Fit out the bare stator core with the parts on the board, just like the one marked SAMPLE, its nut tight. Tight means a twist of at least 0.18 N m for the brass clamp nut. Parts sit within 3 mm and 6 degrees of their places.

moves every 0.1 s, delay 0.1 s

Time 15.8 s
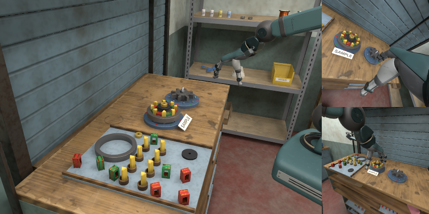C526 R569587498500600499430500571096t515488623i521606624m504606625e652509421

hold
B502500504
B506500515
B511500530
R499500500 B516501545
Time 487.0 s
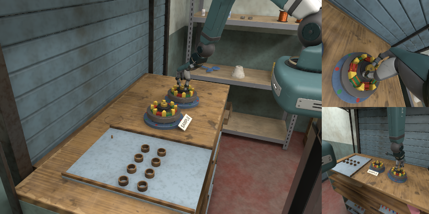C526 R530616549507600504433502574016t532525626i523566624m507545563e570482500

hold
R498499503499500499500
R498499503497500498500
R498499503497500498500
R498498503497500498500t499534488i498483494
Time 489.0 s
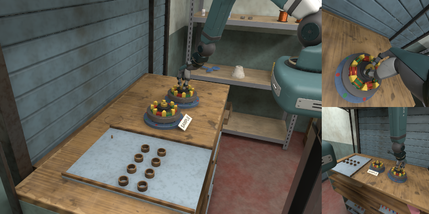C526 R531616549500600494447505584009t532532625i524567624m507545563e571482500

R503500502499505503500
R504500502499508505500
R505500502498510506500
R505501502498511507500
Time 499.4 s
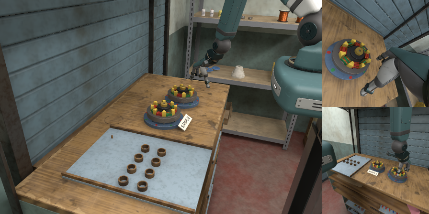C526 R550612550507600504443500582072t515488623i516606624m506543574e580475500

R499519498
R497511496500499500500
R497505496
R497501496500499500500
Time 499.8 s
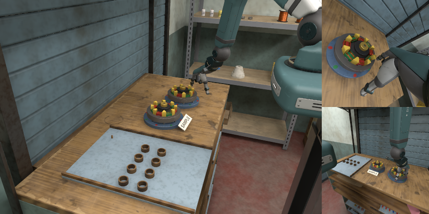C526 R549619549506600504443500582072t515488623i516606624m506543574e578481504

R498500497
R498500497500499500500
R498500498
R498500498500499500500
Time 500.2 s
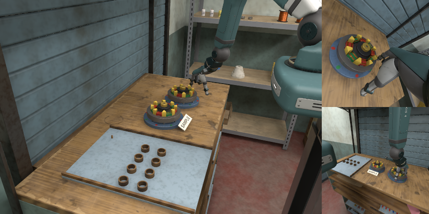C526 R548619548506600504442500581072t515488623i516606624m506543574e577482504

hold
hold
hold
R503496503500501500500
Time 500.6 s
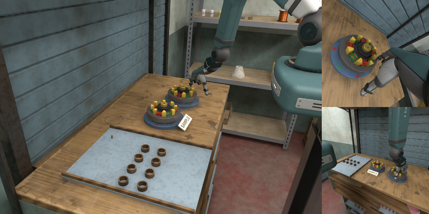C526 R548619548506600504441500581072t515488623i516606624m506543574e577482504

R505491506
R505478505500501500500
R503464503500501500500
R501456501
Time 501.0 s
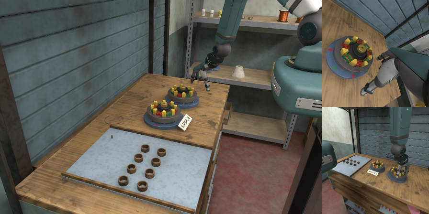C526 R550613550506600504443500582072t515488623i516606624m506543574e579478502

R501456501
R501465501
R501475501
R500487500
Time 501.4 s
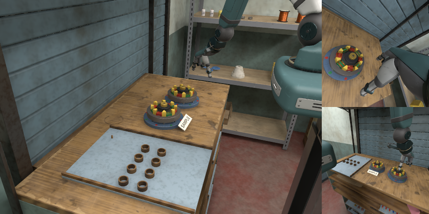C526 R550596550506600505443500582072t515488623i516606624m506543574e584465493

hold
R500500500
hold
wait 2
R499509500
